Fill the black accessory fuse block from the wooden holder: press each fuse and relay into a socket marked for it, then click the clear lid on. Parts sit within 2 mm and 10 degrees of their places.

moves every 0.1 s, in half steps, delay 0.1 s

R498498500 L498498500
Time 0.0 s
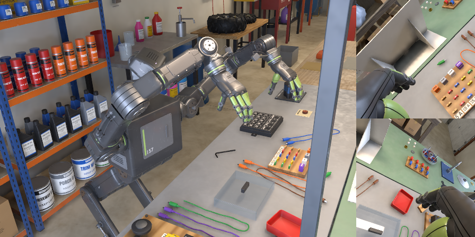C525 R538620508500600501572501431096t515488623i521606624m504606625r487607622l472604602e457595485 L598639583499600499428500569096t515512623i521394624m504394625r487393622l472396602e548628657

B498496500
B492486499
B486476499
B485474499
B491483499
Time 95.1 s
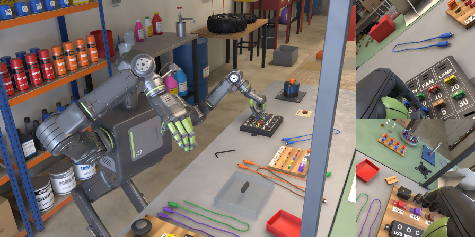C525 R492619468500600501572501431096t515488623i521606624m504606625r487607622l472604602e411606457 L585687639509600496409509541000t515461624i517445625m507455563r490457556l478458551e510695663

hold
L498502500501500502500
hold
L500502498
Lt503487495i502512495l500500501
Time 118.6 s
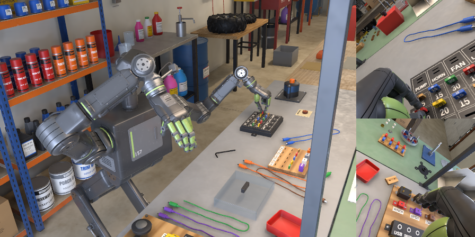C525 R492619468500600501572501431096t515488623i521606624m504606625r487607622l472604602e411606457 L594688654506600498409507540000t516461624i517446625m507455563r490457556l478458551e516690663

L496514501502500509500r499500500
L496516501i506531482
L497518503501500504500m500500499l500500499
L497522503r500499499
L497526503
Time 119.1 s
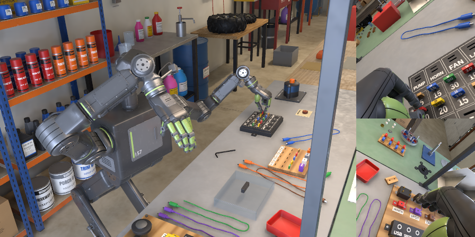C525 R492619468500600501572501431096t515488623i521606624m504606625r487607622l472604602e411606457 L594688654503600499409503541000t515459623i516446625m507455563r490457557l478458551e516689663

hold
L499524506501500506500
hold
hold
L499526506
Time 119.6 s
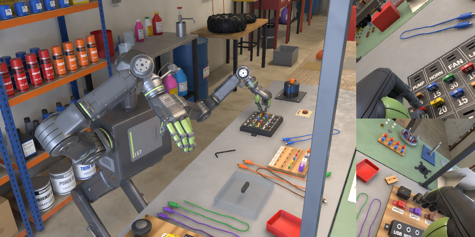C525 R492619468500600501572501431096t515488623i521606624m504606625r487607622l472604602e411606457 L594688654503600499409503541000t515459623i516446625m507455563r490457556l478458551e516689663

L498528508
L498530508
hold
L498530508
hold
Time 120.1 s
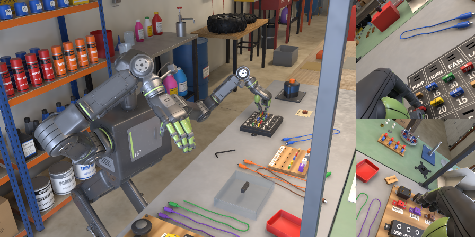C525 R491619468500600501572501431096t515488623i521606624m504606625r487607622l472604602e411606457 L594689654503600499409503541000t515459623i516446625m507455563r490457556l478458551e516689663

hold
L501516504500500502500t502484494i503518493
L502504500500500500500t500501500i500501500
L502500499500500498500t500502500i500498500
L500498498t500504500i500496500
L499494498i500497499
L499490498
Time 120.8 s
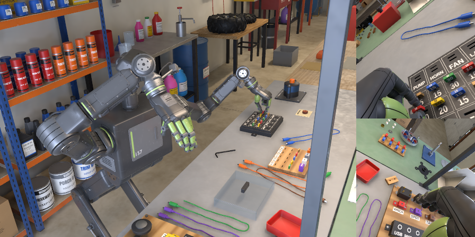C525 R492619469499600501572501431096t515488623i521606624m504606625r487607622l472604602e411606457 L595689654504600499409504541000t515462623i516442625m507455563r490457556l478458551e516690663

L499486498t500502500i499498500m500500502r500501502l500501501
L499480496t500503501m500501507r500502506l501502505
L501466488t500503501m500500505r500501504l500501504
L502452474i500499500m500500503r500502506l500501503
L507452444m500502504r500501505l500500502
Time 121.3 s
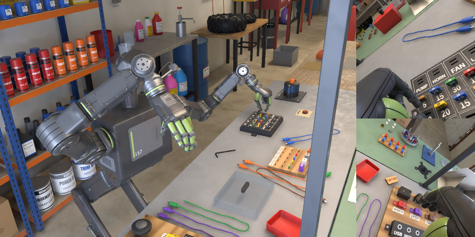C525 R492619468500600501572501431096t515488623i521606624m504606625r487607622l472604602e411606457 L595684653504600499409504541003t515466624i516440625m507456568r490458561l478460555e518687663

L512460416t500501500m499502504r500502503
L516472401500502500500m499501504r500500502l501500502e525474498
L516484397e523472499
L514494397500502500500m500499502r500500501l500500502
L514496397l500500502
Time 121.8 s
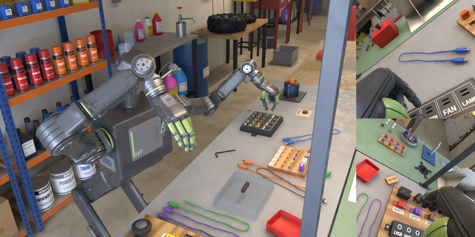C525 R492619468499600501572501431096t515488623i521606624m504606625r487607622l472604602e411606457 L598676629504600499409504542004t515467624i516439625m506457573r490460565l479460557e527679662

L514496397499502498500
L514496397499504498500
L514498397
L514498397498502500500
L514496397498502500500
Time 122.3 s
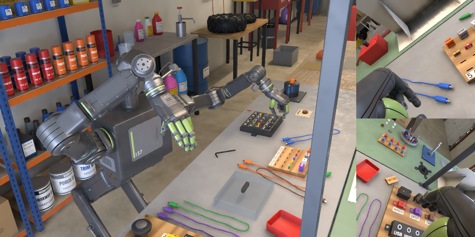C525 R492619468499600501572501431096t515488623i521606624m504606625r487607622l472604602e411606457 L603676601504600499411505545004t515467624i516439625m506457574r490460566l478460559e536666659

L514496397
L514500397499502498500
L516502397
L516510399500502500500
L515518405500502500500e536436443
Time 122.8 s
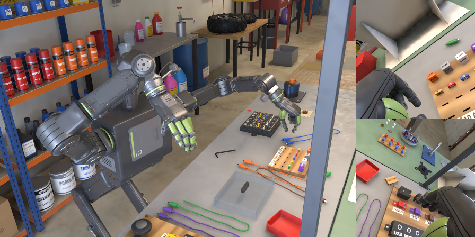C525 R492619468499600501572501431096t515488623i521606624m504606625r487607622l472604602e411606457 L607677573505600498411505546004t515467624i516439625m506457574r490460566l478460559e547644648

L511530427499502498500
L505538452
L503530480
L499518496
L498508501
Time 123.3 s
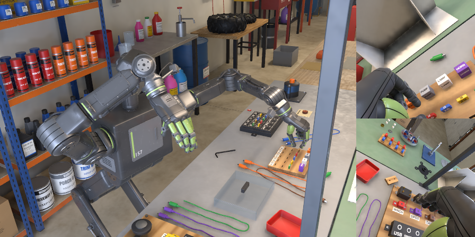C525 R493620468499600501572501431096t515488623i521606624m504606625r487607622l472604602e411606457 L609685559505600498412505547004t515467624i516439625m506457574r490460566l478460559e552639641

hold
hold
hold
L498506501500500502500
L498516501497500503500
L498520501
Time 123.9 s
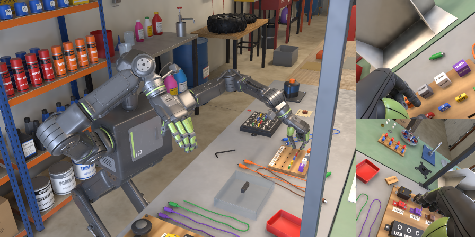C525 R492620468499600501572501431096t515488623i521606624m504606625r487607622l472604602e411606457 L609687559504600497412505547004t515467624i516439625m506457574r490460566l478460559e551640641

L498518500
L496516499
L496512499
L498506500
L498502500
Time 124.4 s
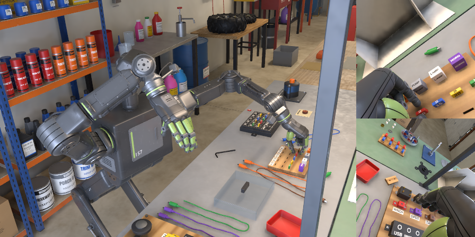C525 R492620468499600501572501431096t515488623i521606624m504606625r487607622l472604602e411606457 L609692559503600497412504547004t515467624i516439625m506457574r490460566l478460559e552641641

hold
hold
Lt500496500i500504500
hold
Lt500496500i500504500
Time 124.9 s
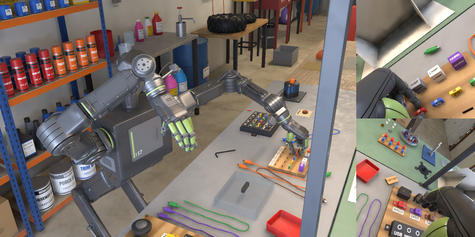C525 R492620468499600501572501431096t515488623i521606624m504606625r487607622l472604602e411606457 L609693559503600497412504547000t515465624i516442625m506457574r490460566l478460559e552641641

Lt500496500i500505500
Lt500496500
Lt500496500i501505500
Lt501498499i501504499
Lt501494498i502508497m500500498r500499498l501500499
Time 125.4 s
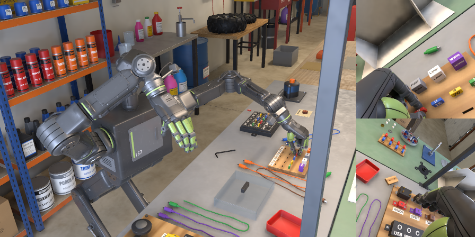C525 R492620468499600501572501431096t515488623i521606624m504606625r487607622l472604602e411606457 L609693559503600496412505547000t515462625i516445626m506457574r490460566l478460559e552641641

Lt501490496i502510495m500500497r500500497l501500497
Li501508496m500500497
Lt501489497i501509497m500500497r500500497
Lt501490497i501510497m500500497r500500497l500500498
Lm500500497l500500498
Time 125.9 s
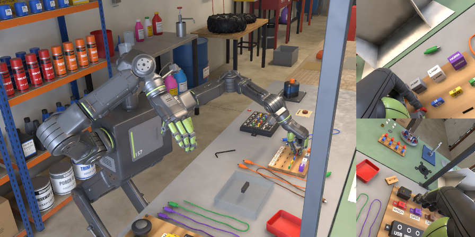C525 R492620468499600501572501431096t515488623i521606624m504606625r487607622l472604602e411606457 L609693560503600497412504547000t515461624i516445626m506457569r490460562l479460556e552641641

L498496500m500500497r500500497l500499498
L498490500
L496480501m500500497r500499497l500499498
L495462503
L491446512m500500497r500499498l500499498
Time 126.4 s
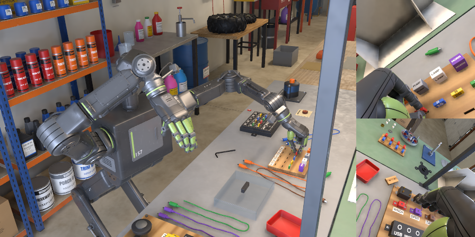C525 R492620468499600501572501431096t515488623i521606624m504606625r487607622l472604602e411606457 L609689560503600496412505547000t515461624i516446626m506456565r490459558l478459553e551641642

L477438536
L463442559
L453458575m500499499r500499499l500500499
L449474584502498500500
L448488588
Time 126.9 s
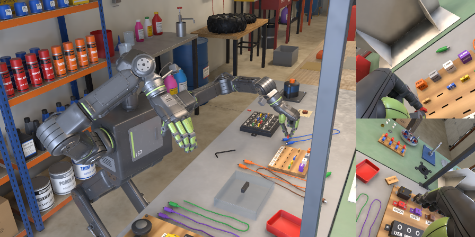C525 R492619468499600501572501431096t515488623i521606624m504606625r487607622l472604602e411606457 L600677576504600496412505546000t515461624i516446626m506456563r490458556l478458551e543653654

L448494586r499498499e454586538
L448498586
L448500588
L448500588
L448500588
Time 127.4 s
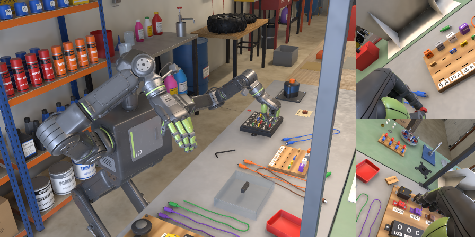C525 R492619468499600501572501431096t515488623i521606624m504606625r487607622l472604602e411606457 L588676597504600497411505546000t515461624i516446626m506455563r490457556l478458551e533672660

L448502588e449560508
L448506586e441546515
L449514584e426530525
L452522581e412520530
L465530561e416514525
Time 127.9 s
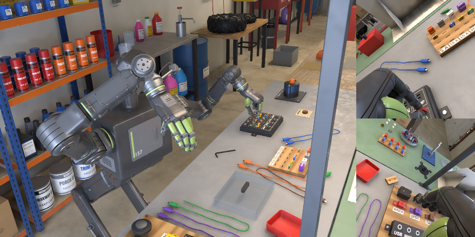C525 R492619468499600501572501431096t515488623i521606624m504606625r487607622l472604602e411606457 L573679623504600497411505546000t515461624i516446626m506455563r490457556l478458551e512688666

L476536540e436518511
L490532516e462518503
L497520503
L500508498
hold
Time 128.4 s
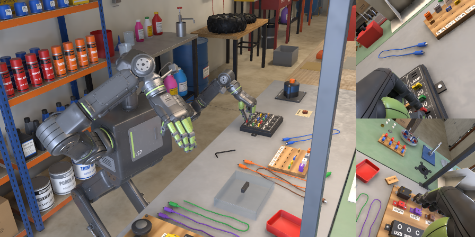C525 R492619468499600501572501431096t515488623i521606624m504606625r487607622l472604602e411606457 L570686629504600497411505546000t515461624i516446626m506455563r490457556l478458551e502691667

hold
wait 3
L501500496
hold
L501498496
hold
